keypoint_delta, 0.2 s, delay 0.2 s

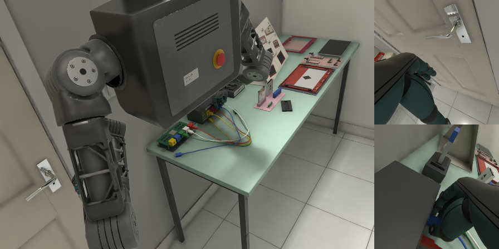R 42 897 1409, -9 99 11, 62 -3 78, 14, tips 13 34 124, 24 62 125, 6 63 124, -10 43 56. L -412 713 734, 1 100 0, 97 -1 23, 96, tips 15 12 123, 21 -106 124, 4 -106 125, -13 -107 122. Base. Camera 949, -8 58 81, 99 14 0

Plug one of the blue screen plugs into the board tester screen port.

R479498507503498516487498494t507529487i498484494m500485494r500500500 L502501499500499500500499500 B500500500
